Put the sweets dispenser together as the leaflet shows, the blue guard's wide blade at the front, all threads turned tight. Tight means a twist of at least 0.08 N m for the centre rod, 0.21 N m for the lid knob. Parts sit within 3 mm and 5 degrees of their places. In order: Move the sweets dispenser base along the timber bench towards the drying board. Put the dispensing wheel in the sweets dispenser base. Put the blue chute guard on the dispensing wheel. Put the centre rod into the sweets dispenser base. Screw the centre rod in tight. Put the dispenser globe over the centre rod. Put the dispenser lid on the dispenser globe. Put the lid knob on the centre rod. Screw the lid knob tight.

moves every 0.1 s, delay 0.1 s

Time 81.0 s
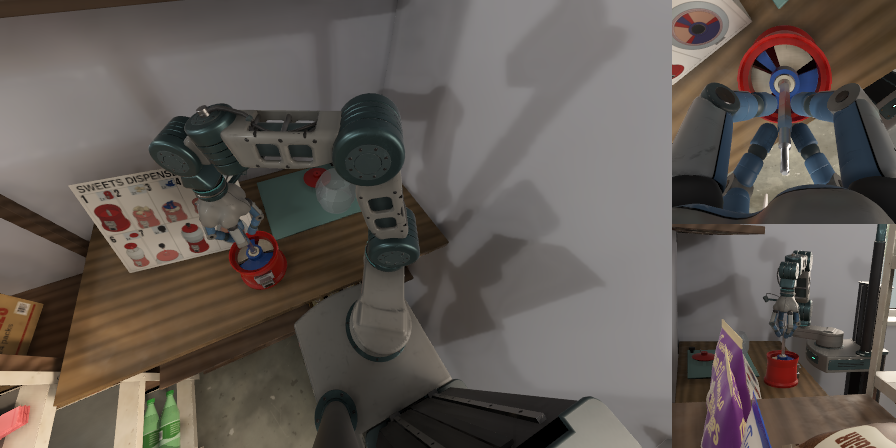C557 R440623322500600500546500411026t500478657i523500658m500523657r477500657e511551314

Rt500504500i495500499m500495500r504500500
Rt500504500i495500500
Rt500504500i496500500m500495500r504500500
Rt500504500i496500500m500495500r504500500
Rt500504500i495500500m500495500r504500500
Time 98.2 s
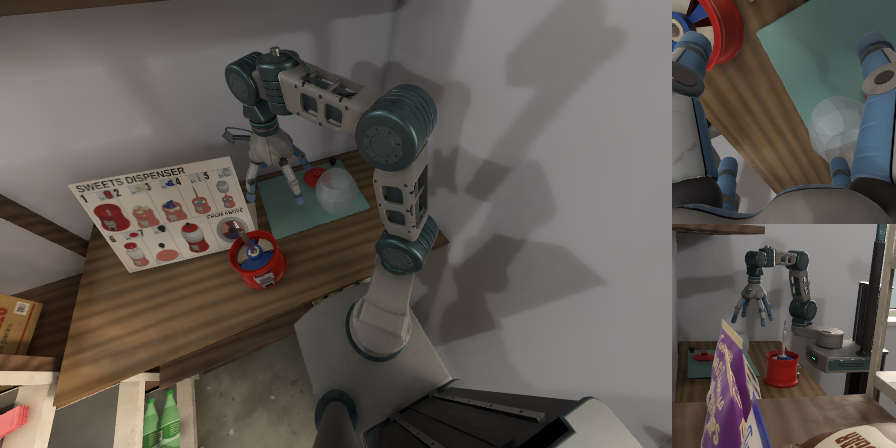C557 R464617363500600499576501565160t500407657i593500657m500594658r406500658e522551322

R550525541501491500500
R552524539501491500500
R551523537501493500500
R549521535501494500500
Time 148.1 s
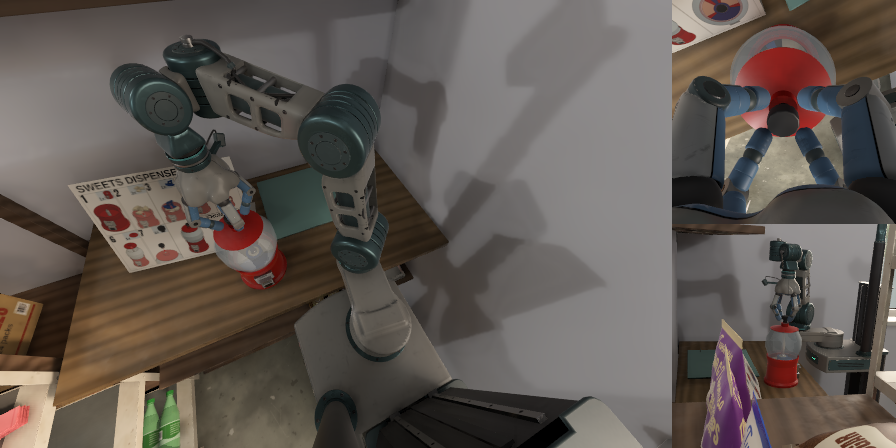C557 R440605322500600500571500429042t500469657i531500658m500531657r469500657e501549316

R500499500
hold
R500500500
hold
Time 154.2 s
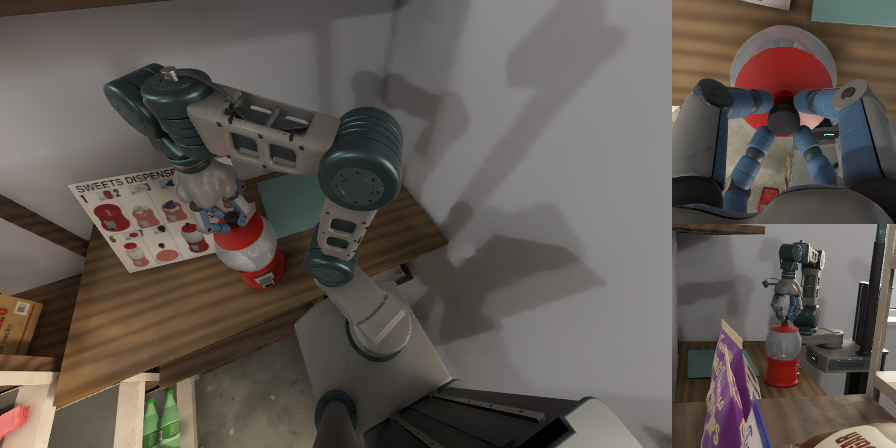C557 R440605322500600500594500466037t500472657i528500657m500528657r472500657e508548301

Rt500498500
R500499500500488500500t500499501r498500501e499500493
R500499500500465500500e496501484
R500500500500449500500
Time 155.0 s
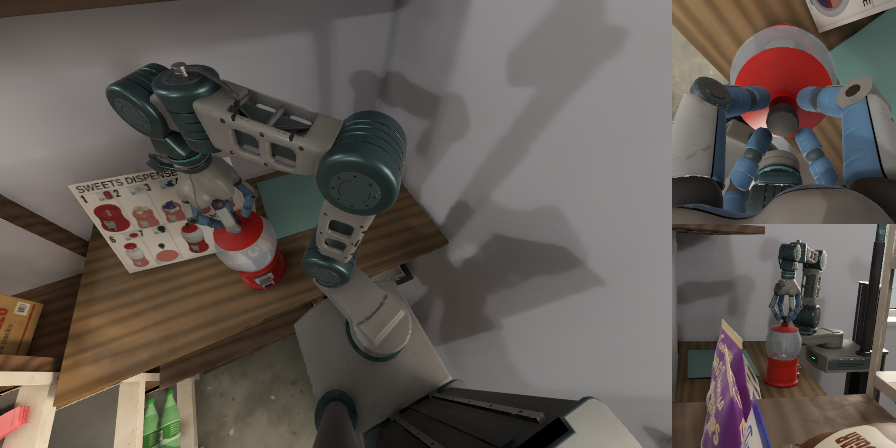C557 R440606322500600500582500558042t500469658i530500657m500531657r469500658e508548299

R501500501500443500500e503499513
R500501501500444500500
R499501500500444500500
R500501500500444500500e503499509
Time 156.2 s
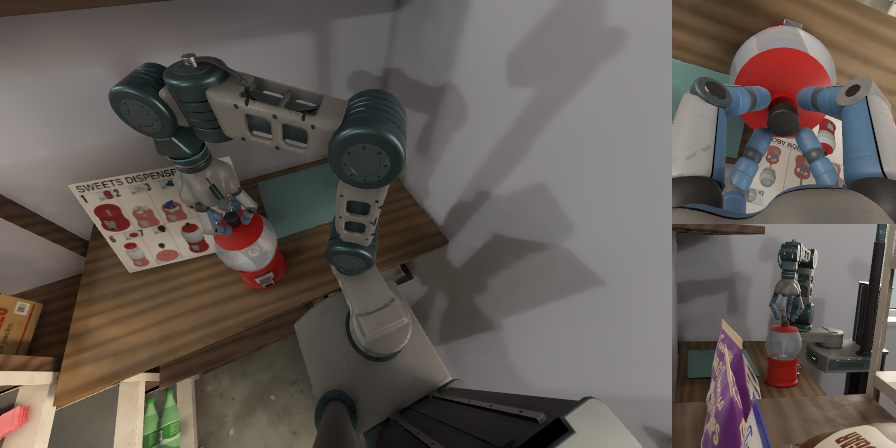C557 R440606322500600500400500500042t500469658i530500657m500531657r469500658e511547310

R500500501500444500500
R500500500500444500500
R500500500501443500500e501500501
R500500500501443500500
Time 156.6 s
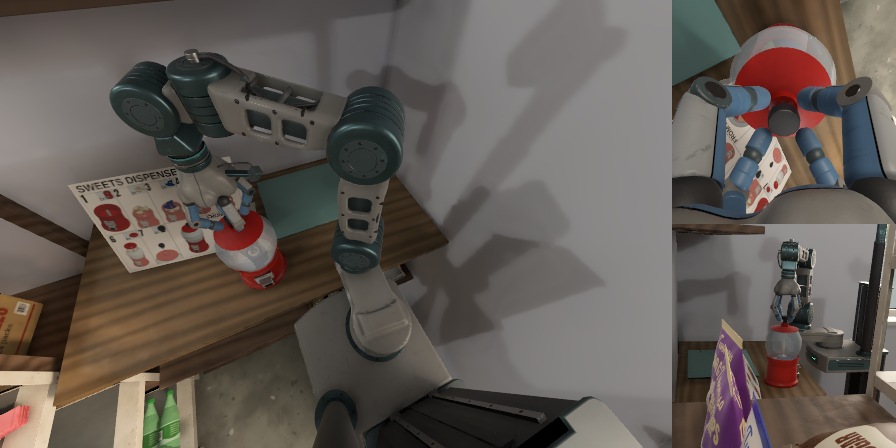C557 R440605322500600499433499425042t500469658i530500657m500531657r469500658e510547311

R501499499500442500500
R501499500500443500500
R500500501500444500500e502500502
R500500500500443500500
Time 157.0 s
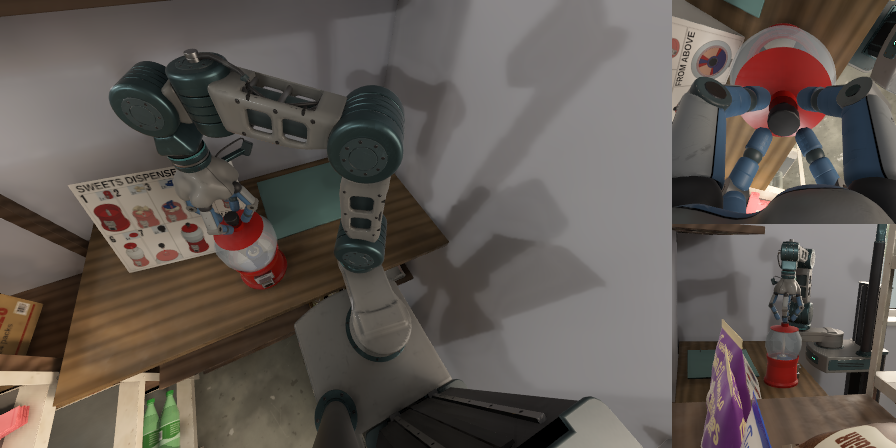C557 R440605322500600499512499401042t500469658i530500657m500531657r469500658e510548312

R500499499500443501500
R500499500500456501500
R501501500500479500500
R500501500
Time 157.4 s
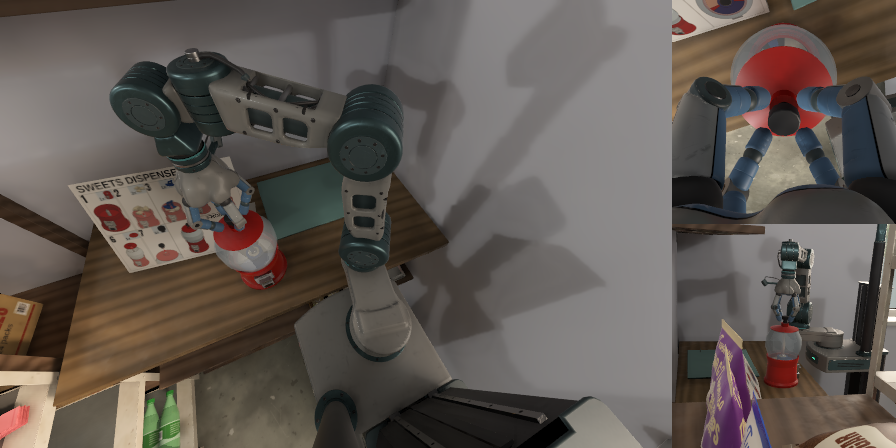C557 R440605322500600499574500432042t500469658i530500657m500531657r469500658e510548313

hold
hold
Rt500505500i496500501m500496501r505500500
hold
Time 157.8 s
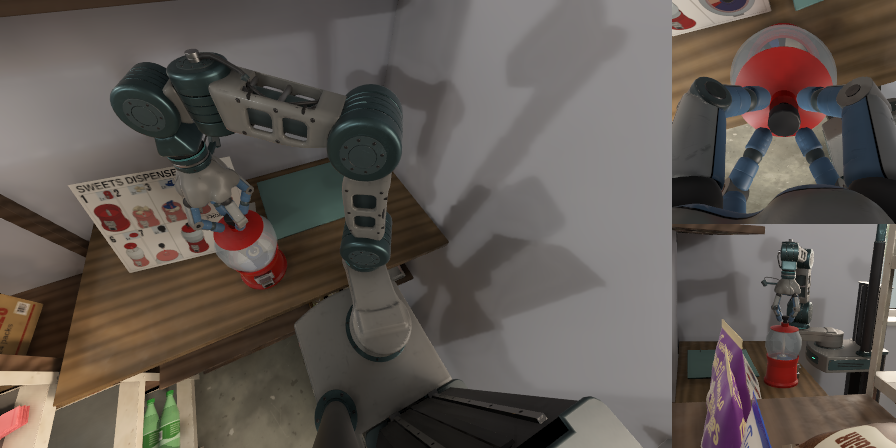C557 R440606322500600499574499433042t500469658i530500657m500531657r469500658e510548314

Rt500505500i496500500m500496500r506500500
Rt500505500i494500500m500494500r506500500
Rt500505500i494500500m500494500r505500500
Rt500505500i495500500m500495500r506500500
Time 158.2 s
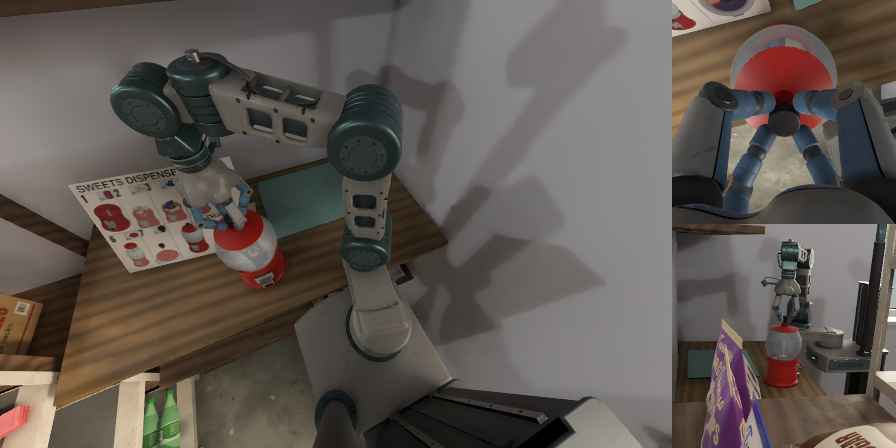C557 R440606322500600499574499433030t500476658i525500658m500525658r476500658e510548314

Rt500503498i495500498m500496498r505500498
Rt500509495i487500493m500487493r513500493
Rt500514493i479500489m500479489r521500489
R500500500t500515492i477500487m500477488r523500487
R500500500500500500500i478500488
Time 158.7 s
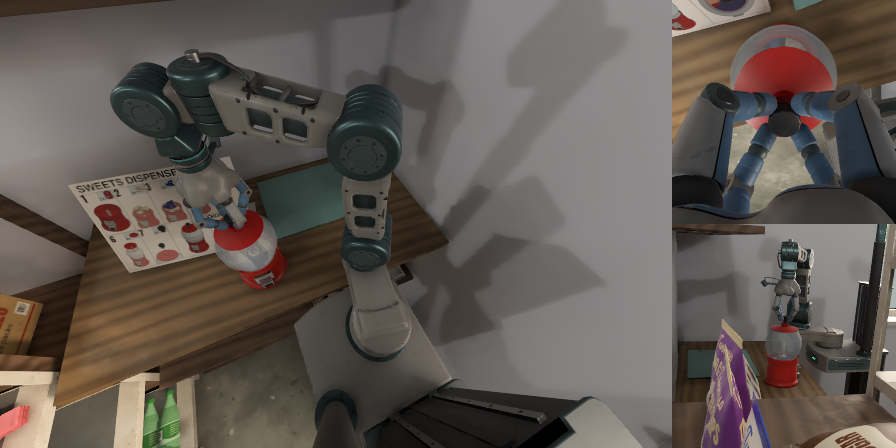C557 R440606322500600499574499433026t500478657i523500657m500523657r478500657e510548314

Rt500514493r522500488
R500499500500513500500e498499495
R500499500500535500500
R500500500500551500500
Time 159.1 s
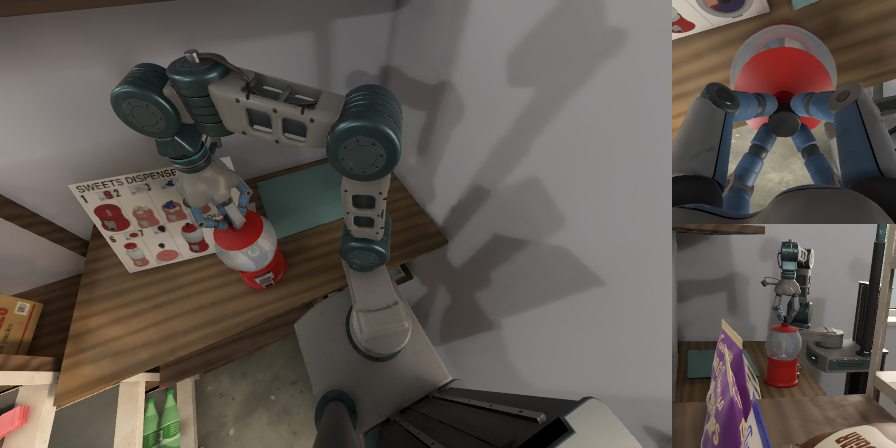C557 R439606322500600499569499428025t500478657i522500657m500523657r478500657e509548313

R500499500500556500500
R500499500500557500500
R500500500500557500500
R500499500499557500500
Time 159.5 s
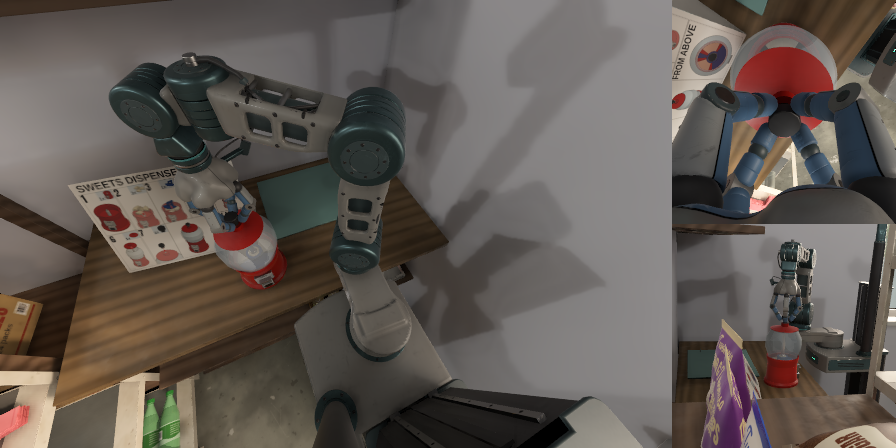C557 R440606322500600500497500400025t500478657i522500657m500522657r478500657e511547311

R500500500499556500500
R500500500499556500500
R500500500500557500500
R500500500500557500500
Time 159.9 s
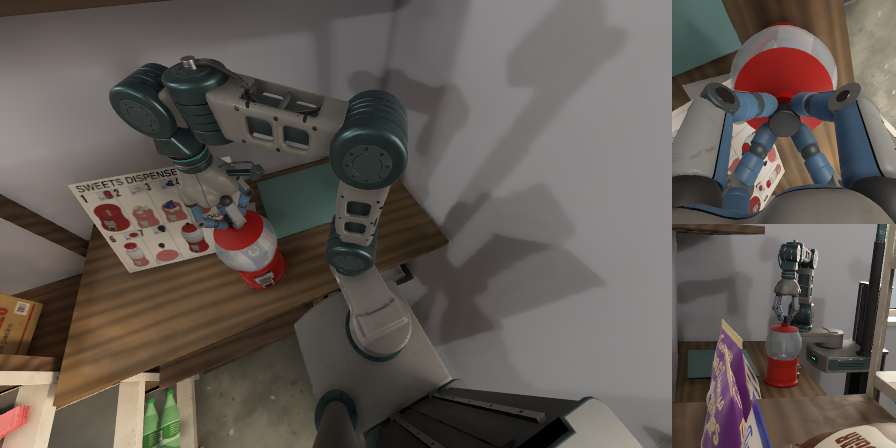C557 R440606322499600500424499436025t500478657i522500657m500522657r478500657e511547309

R500500500500557500500
R500500500500556500500
R499500500500556500500
R499500500500556501500
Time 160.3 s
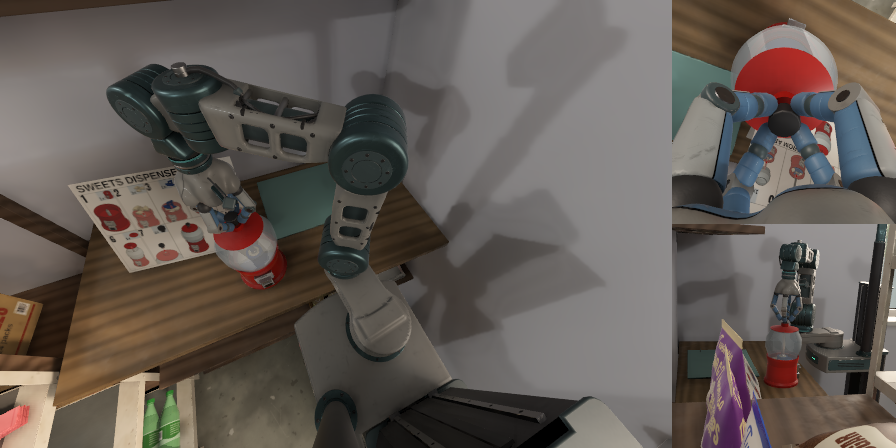C557 R440606322500600501401499515025t500478657i522500657m500522657r478500657e510548307

R500500500500557501500
R500500500500557500500
R499500500500556500500e494500488
R499500500500556500500
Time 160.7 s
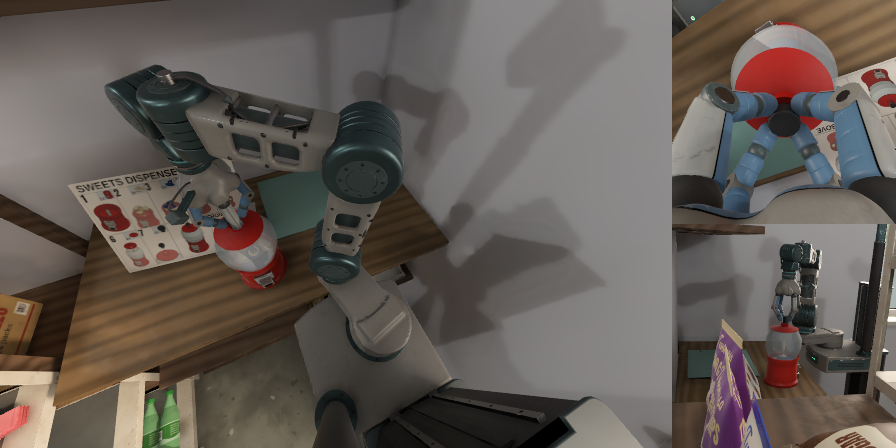C557 R440606322500600501445499584025t500478657i522500657m500522657r478500657e508548303

R500500500500556500500
R499500500500557500500
R500500500500557501500e492501482
R500500500500556501500e493501479
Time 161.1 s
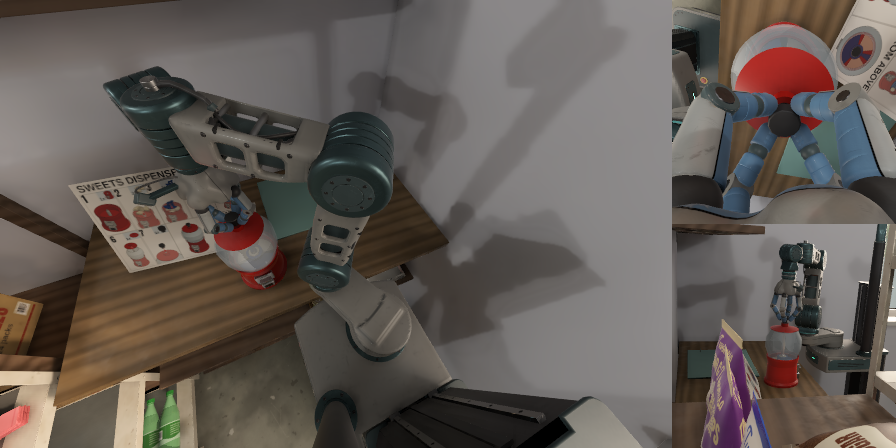C557 R440606322501600501526499597025t500478657i522500657m500522657r478500657e504548297

R500500500500556500500e490500480
R500500500500556500500e489499480
R500500500500557500500e491500479
R500500500500557500500e493500479
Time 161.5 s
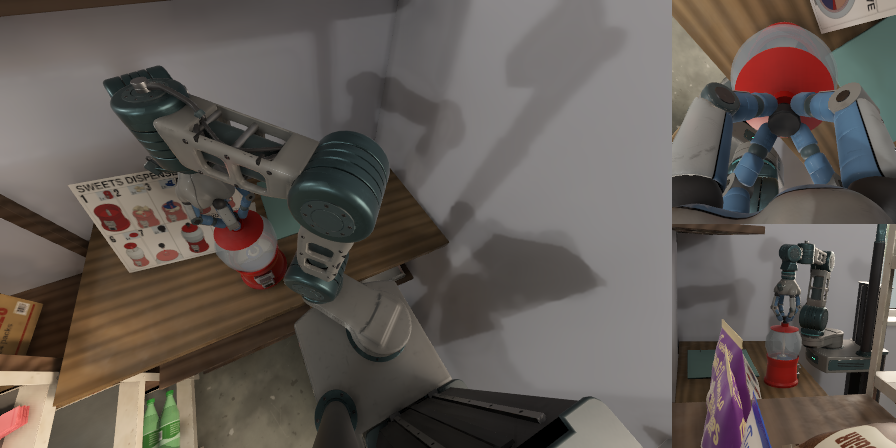C557 R440606322501600500589499545025t500478657i522500657m500523657r478500657e500548288

R500500500501557500500e492500479
R500500500501544500500
R500500500500522500500
hold
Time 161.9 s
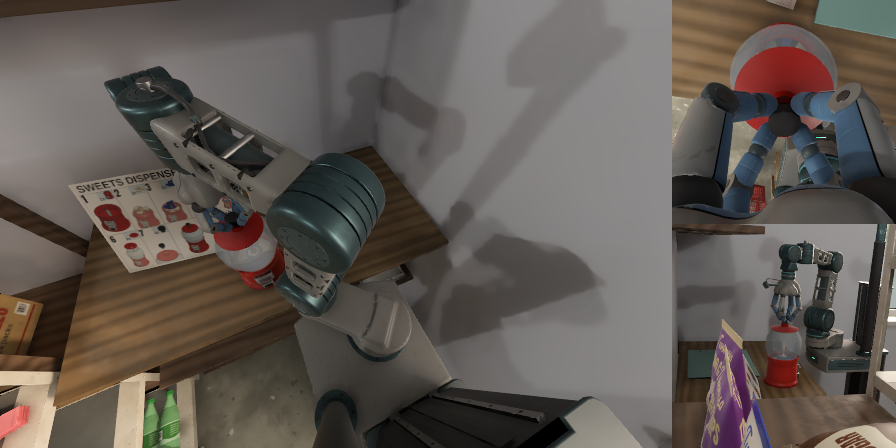C557 R440606322501600500595499470025t500478657i523500657m500523657r478500657e497549281

hold
Rt500510496i483500492m500483492r517500492
Rt500503499i494500498m500494498r506500498
Rt500499500i501500500m500501500r499500500e501501495
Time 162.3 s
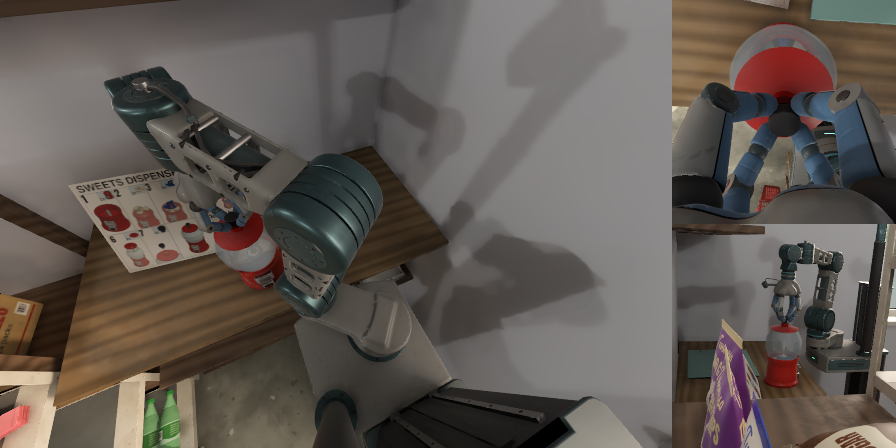C557 R440606322501600500594499465026t500478657i523500657m500523657r478500657e496549281

Rt500497500i503500500m500503500r497500500
Rt500495500i505500500m500505500r495500500
Rt500493500i507500500m500507500r492500500
Rr494500500
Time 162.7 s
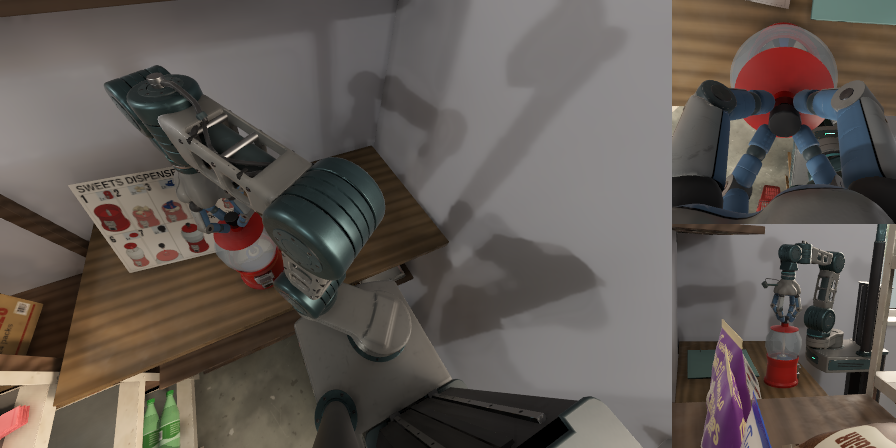C557 R440606322501600499594499465034t500473657i527500658m500527658r474500658e496549280

Rt500497500i503500500m500503500r497500500
R500500500500496500500
R500500500500477501500e497500494
R501500501500456501500
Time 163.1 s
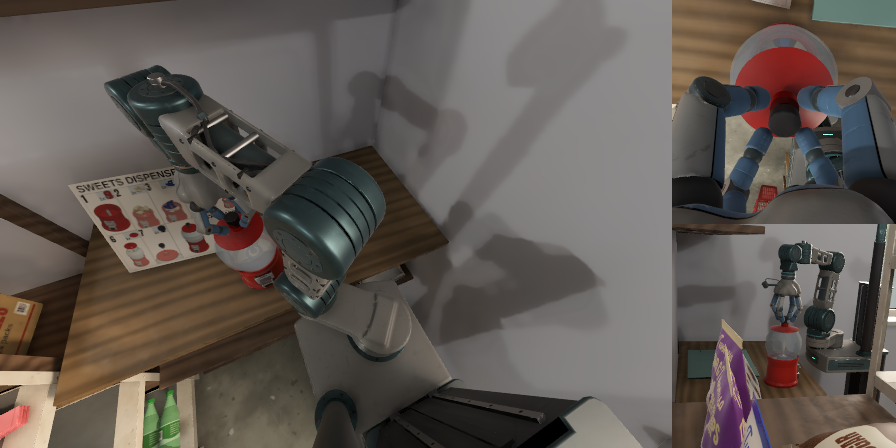C557 R440606322501600499596499471043t500469657i531500658m500531658r469500658e496549280

R500500500500445501500
R500500501500443500500e509500516
R500501501500444500500e512500521
R500501500500444500500e513500522
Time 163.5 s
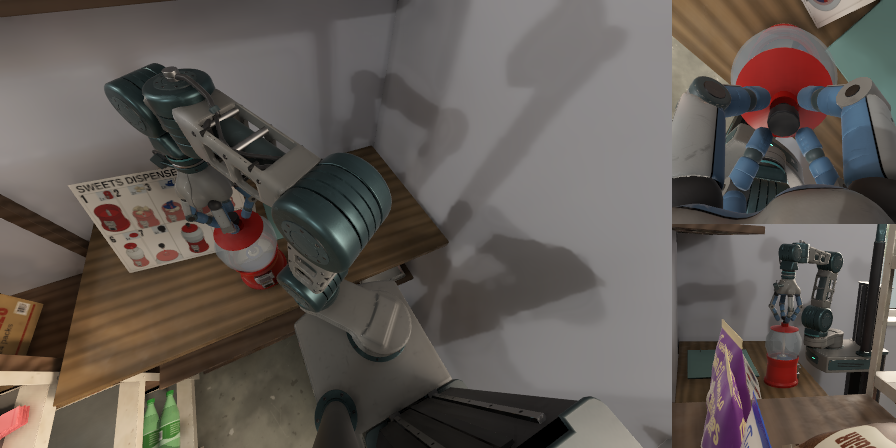C557 R440606322500600500587500549043t500469657i531500658m500531658r469500658e498549282

R501502500500444500500e513500522
R500502500500443500500e512499524
R500501501500443500500e511499525
R500501501500444500500e509498525
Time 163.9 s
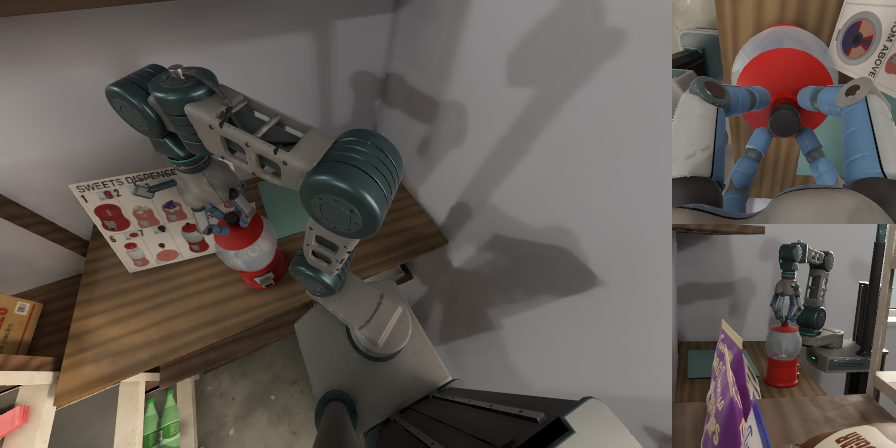C557 R440606322500600500522500598043t500469657i531500658m500531658r469500658e504549291

R500501500500444500500e508498522
R500500500500443500500e506498521
R500501500501443500500e505498519
R500501500501443500500
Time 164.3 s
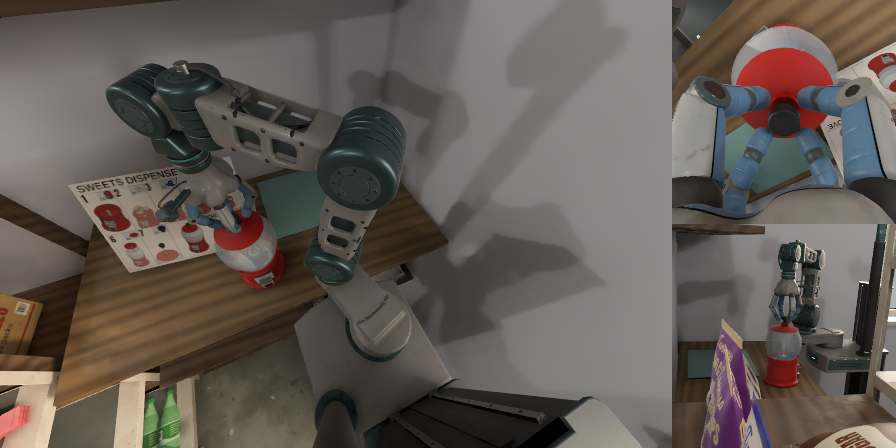C557 R440606323500600500442500582043t500469657i531500658m500531658r469500658e508548301

R500500499500442500500
R500500500500443500500
R500499501500444500500
R500499500500444500500e502500510
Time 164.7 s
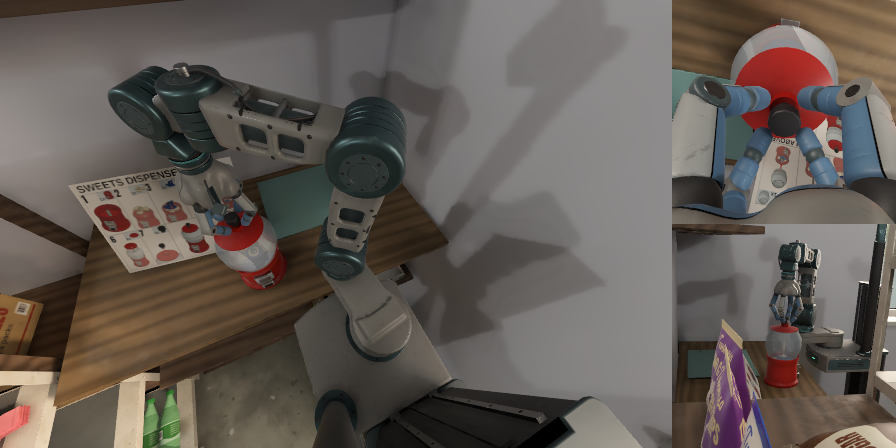C557 R440606322500600500401500511043t500469657i531500658m500531658r469500658e510548306

R500500500500443500500
R501500500500443500500
R500500500501444500500
R500500499501444500500
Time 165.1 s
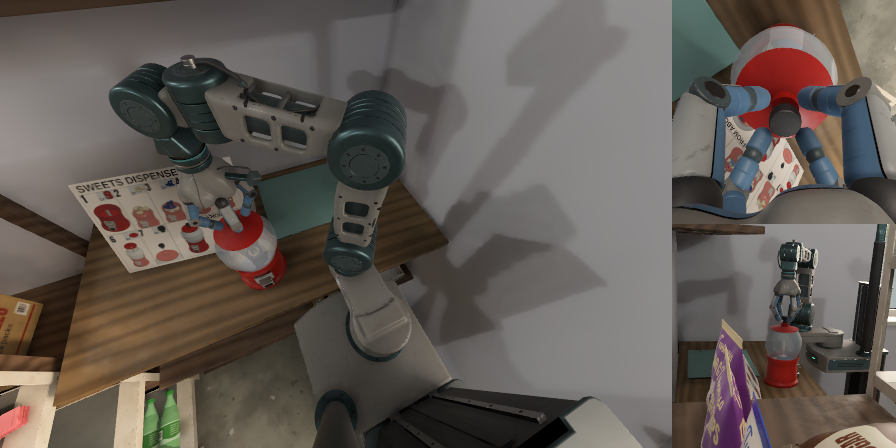C557 R440606322500600500426500433043t500469657i531500658m500531658r469500658e510547309

R500500500501444500500
R500500500500443501500
R500500500500443501500
R501500500501444500500
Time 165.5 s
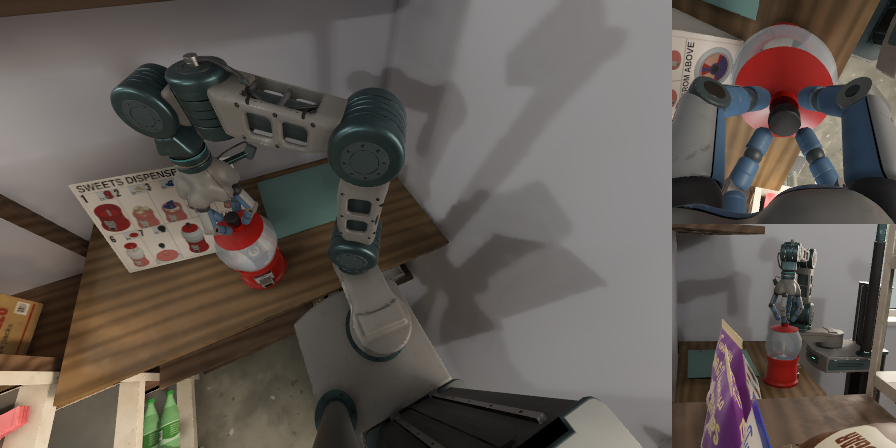C557 R440606322499600499501499400043t500469657i531500658m500531658r469500658e511547311

R500501500501444500500
R500501500501447500500e502500502
R500500501501467500500
R501499500500488500500
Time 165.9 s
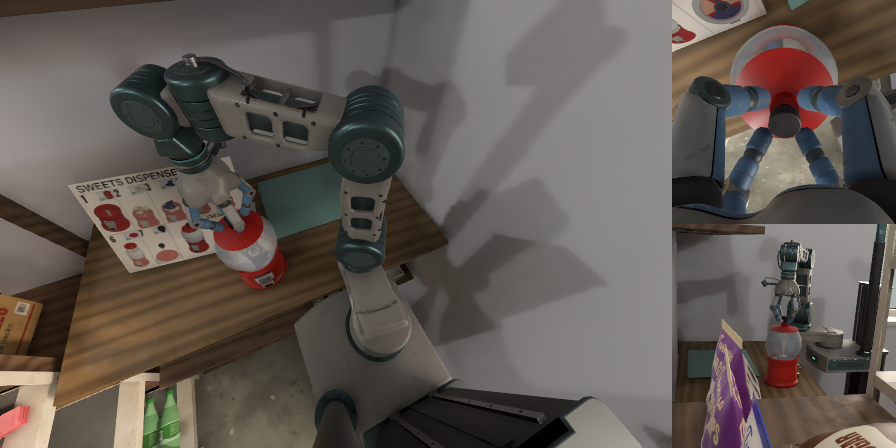C557 R440606322500600500571500430043t500469657i531500658m500531658r469500658e510548312

hold
R500500500
hold
hold
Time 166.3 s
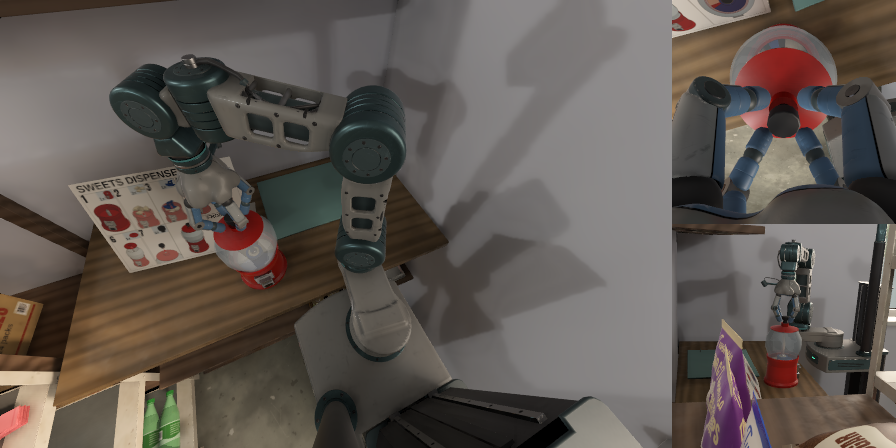C557 R440606322500600500574500433043t500469657i531500658m500531658r469500658e511548312

Rt500504500i494500500m500495500r505500500
hold
Rt500504500i494500500m500495500r506500500
Rt500504501i494500500m500495500r506500500
Rt500504501i494500500m500495500r506500500
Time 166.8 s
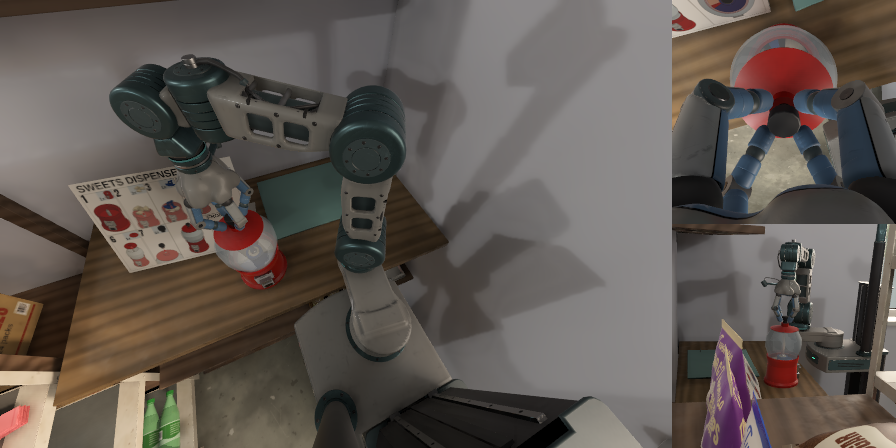C557 R440606322500600500574500433034t500473657i526500658m500527658r474500658e511548312

Rt500505500i497500500m500495500r501500500
Rt500506499i500500499m500500499
Rt500504498i492500497m500494497r508500497
Rt500509495i483500492m500484492r517500492
Rt500514493i476500488m500476488r524500488
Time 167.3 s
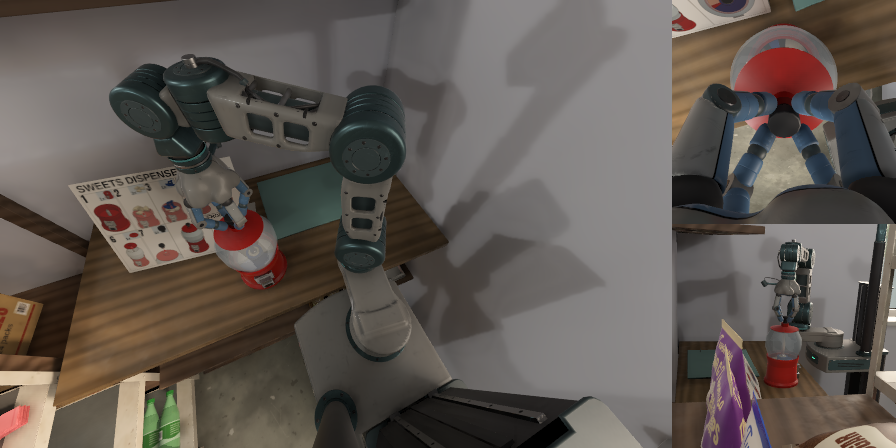C557 R440606322500600500574500432027t500477658i523500658m500524658r477500658e511548312

Rt500515493i475500487m500476488r525500487
hold
R500499500500504500500
R500499500500524501500
R500499500500545501500
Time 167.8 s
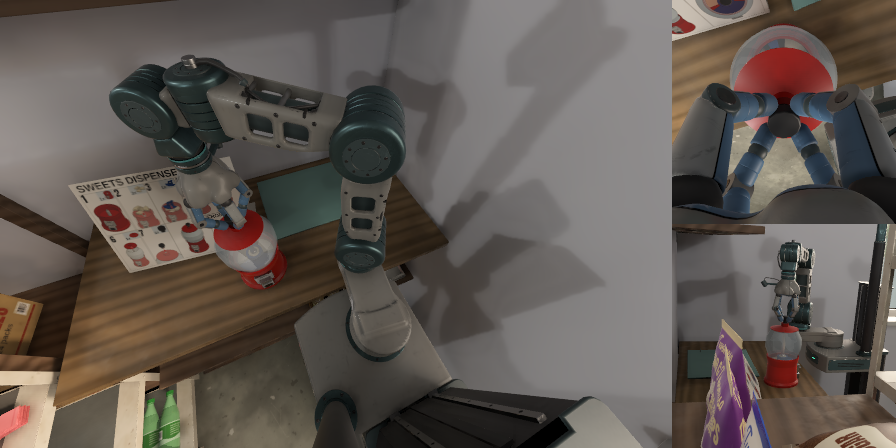C557 R440606322500600500569500428025t500478657i522500658m500523657r478500658e511548312

R500499500500556500500
R500500500500558500500
R500500500500559500500
R500500500500559500500
